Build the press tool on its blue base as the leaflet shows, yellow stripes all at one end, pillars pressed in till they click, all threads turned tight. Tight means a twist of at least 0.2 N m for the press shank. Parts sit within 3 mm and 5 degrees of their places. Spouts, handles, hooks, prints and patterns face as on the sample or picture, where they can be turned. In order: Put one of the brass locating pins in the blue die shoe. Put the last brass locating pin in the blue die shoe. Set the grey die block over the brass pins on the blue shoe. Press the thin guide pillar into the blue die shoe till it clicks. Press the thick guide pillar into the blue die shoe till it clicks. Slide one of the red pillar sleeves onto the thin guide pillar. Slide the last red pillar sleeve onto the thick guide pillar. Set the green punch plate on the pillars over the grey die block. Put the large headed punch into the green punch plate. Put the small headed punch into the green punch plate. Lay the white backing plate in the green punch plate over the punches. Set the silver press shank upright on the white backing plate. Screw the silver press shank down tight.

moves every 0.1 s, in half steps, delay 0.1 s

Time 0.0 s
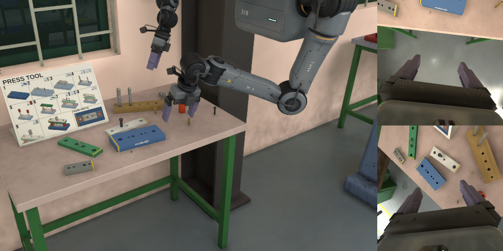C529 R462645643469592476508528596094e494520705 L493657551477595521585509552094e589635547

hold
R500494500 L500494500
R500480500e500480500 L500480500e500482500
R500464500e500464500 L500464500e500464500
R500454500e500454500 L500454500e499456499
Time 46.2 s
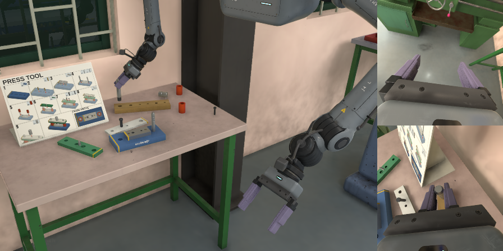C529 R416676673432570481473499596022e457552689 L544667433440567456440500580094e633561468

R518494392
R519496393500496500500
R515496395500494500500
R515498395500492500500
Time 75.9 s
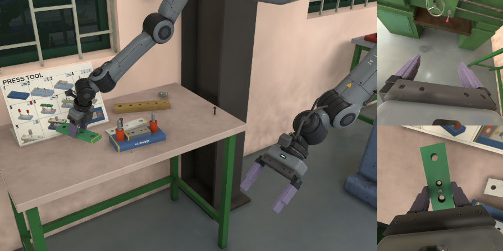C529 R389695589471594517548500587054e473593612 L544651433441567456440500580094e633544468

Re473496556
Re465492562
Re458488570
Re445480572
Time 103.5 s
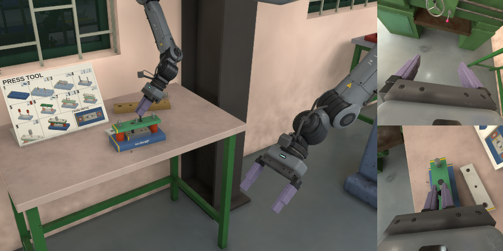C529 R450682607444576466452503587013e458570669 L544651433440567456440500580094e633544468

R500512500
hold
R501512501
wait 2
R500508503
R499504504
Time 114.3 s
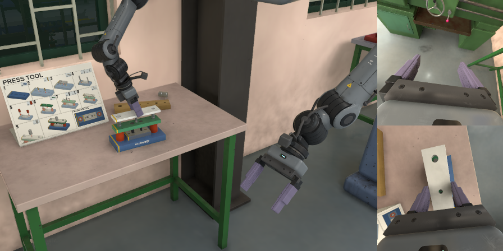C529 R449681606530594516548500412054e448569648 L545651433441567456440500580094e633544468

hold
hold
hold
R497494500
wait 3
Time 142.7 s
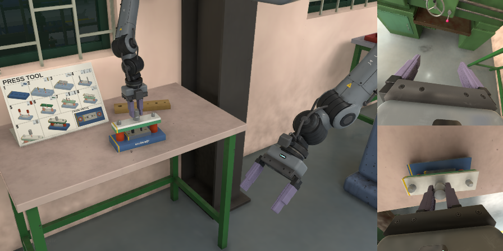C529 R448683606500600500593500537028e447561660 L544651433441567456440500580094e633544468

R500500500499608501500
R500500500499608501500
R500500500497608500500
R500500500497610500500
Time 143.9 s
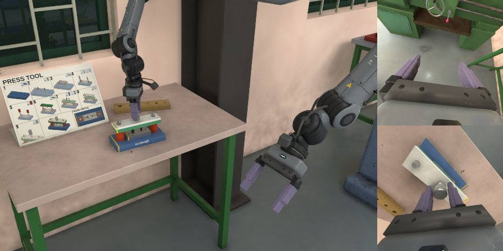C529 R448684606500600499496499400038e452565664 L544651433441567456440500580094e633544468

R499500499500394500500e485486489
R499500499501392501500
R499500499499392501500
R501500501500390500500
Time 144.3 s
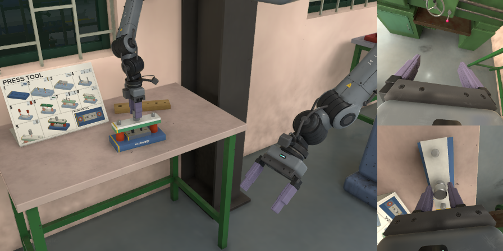C529 R448684606500600499569499428038e449563662 L544651433440567456440500580094e633544468

R499498501500390500500
R500500500499392501500e488488489
R500500500499392501500
R500500500499390501500
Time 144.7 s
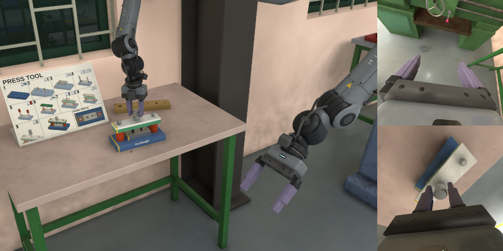C529 R448684606500600499600500492038e447561661 L544651433441567456440500580094e633544468

R500500500501390501500
R500500500501392501500
R500500497499392501500
R500500500499392501500e488486486
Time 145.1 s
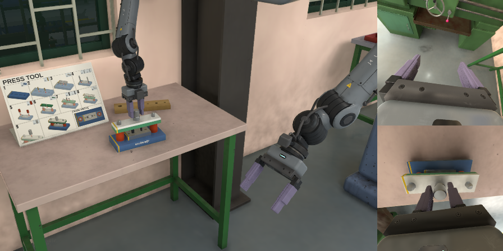C529 R448684606500600499565500576038e445559658 L544651433441567456440500580094e633544468

R501500501500392500500
R501498499500392500500
R501500501500390500500
R500500500499390501500
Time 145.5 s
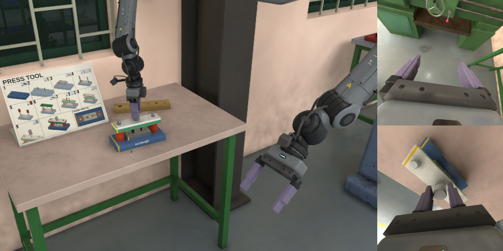C529 R448683606500600499487501599038e443556655 L544651433441567456440500580094e633544468

R499500499499392501500
R500500500500392500500
R500500500500390500500e489488482
R500500500499392501500
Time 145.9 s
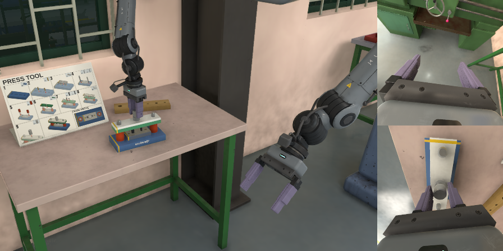C529 R448684606501600499418501557038e441554652 L544651433441567456440500580094e633544468

R500500500499392501500
R501500501501392501500
R499500499499390501500
R499500499499392501478e489486479
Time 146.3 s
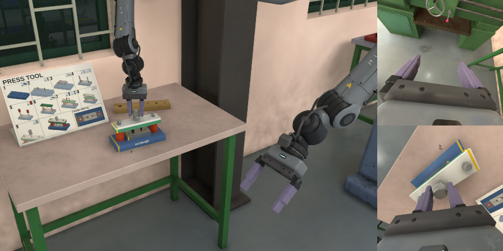C529 R448684606500600499403500477038e439552649 L544651433441567456440500580094e633544468

R500500500500392500500
R500498497500398500500
R499500501500436500500
hold
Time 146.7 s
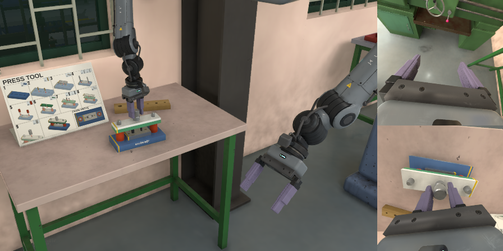C529 R448683606500600499446499416028e437550645 L544651433441567456440500580094e633544468

hold
hold
hold
hold
R500500500500546500500
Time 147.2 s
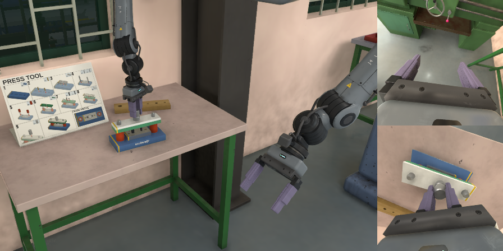C529 R448683606501600499449499414028e437549645 L544651433441567456440500580094e633544468

R500500500500592500500
R500500500500608500500
R500500500501608499500
R500500500501608499500e508512512
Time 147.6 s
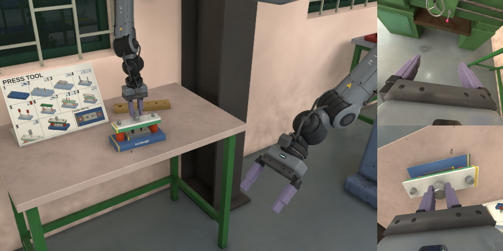C529 R448683606500600499407500464028e439552649 L544651433441567456440500580094e633544468

R500500500500610497500
R501500501500610497500
R500500500500608497500
R500500500500608497500e506508508
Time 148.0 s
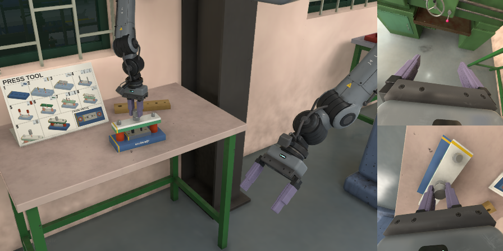C529 R448683606499600499416500554028e441555653 L544651433441567456440500580094e633544468

R500500500500608497500
R500500500500608497500
R500500500500610497500
R500500500500610497500
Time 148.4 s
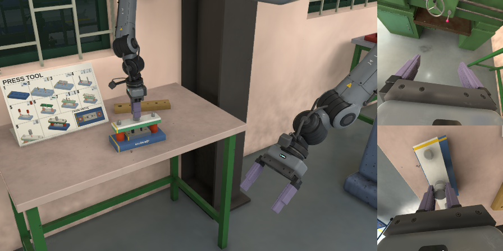C529 R448684606499600500483500599028e443557656 L544651433441567456440500580094e633544468

R500502500499608499500
R500502500499608499500e506506508
R500502500499610499500
R500502500499610499500
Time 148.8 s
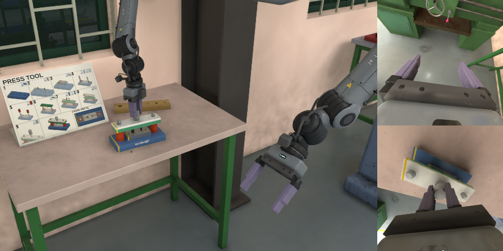C529 R448684606500600500553500585028e444558657 L544651433441567456440500580094e633544468

R500502500497608500500
R500502500497608500500
R500502500497610500500
R500502500497610500500e507506510
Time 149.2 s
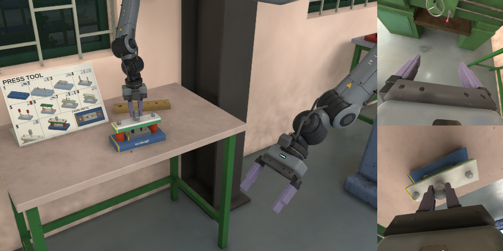C529 R448684606501600500600499507028e447562660 L544651433441567456440500580094e633544468

R500502500499608501500
R500502500499608501500
R500500500499610501500
R500500500499610501500
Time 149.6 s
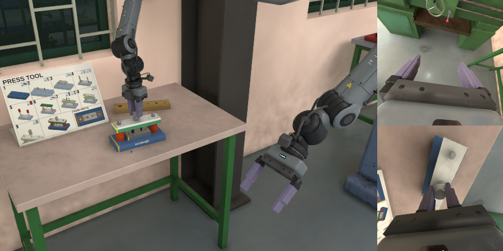C529 R448684606501600500572499430028e449564662 L544651433441567456440500580094e633544468

R500500500499608501500
R500500500499608501500e507504510
R500500500499602501500
R500500500499562501500
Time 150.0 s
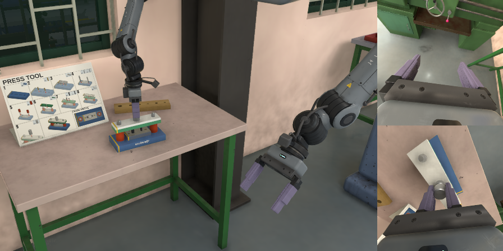C529 R448684606501600499499499400028e451566664 L544651433440567456440500580094e633544468

R500500500499522501500
hold
hold
R500500500499498501510
hold
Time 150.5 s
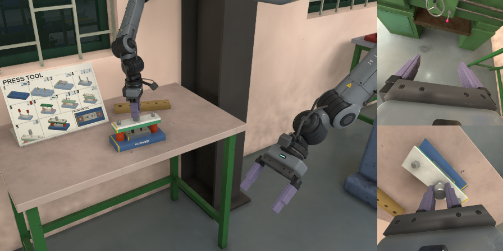C529 R448684606501600499489499401028e452566664 L544651433441567456440500580094e633544468

hold
hold
hold
hold
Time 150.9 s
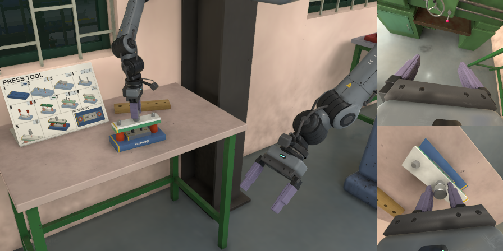C529 R448684606501600499490499401038e452566664 L544651433441567456440500580094e633544468

R500500500500494500500
R500500500500454500500
R500500500500412500500
R500500500500394503500
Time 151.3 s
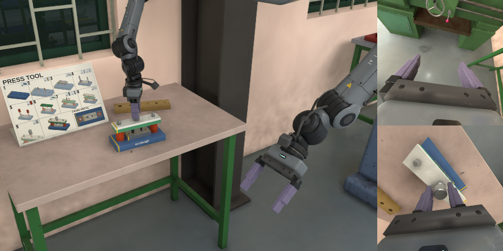C529 R448684606501600499514499401038e451565664 L544651433441567456440500580094e633544468

R500500500500392503500
R500500500500392500500e487488488
R497500500500392500500
R497500500500390500500
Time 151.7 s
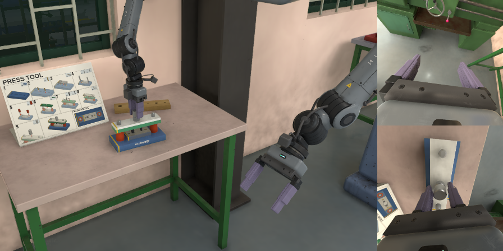C529 R448684606500600499583499444038e448563662 L544651433441567456440500580094e633544468

R501500501500390500500
R500500500499392501500
R500500500499392501500e487486488
R500500500501390501500
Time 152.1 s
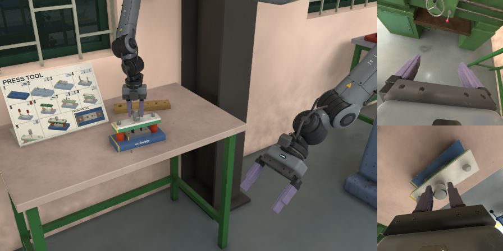C529 R448684606500600499597500523038e446560659 L544651433441567456440500580094e633544468

R499498499500390503500
R501500501499392501500
R501500501500392500500
R501500499500390500500
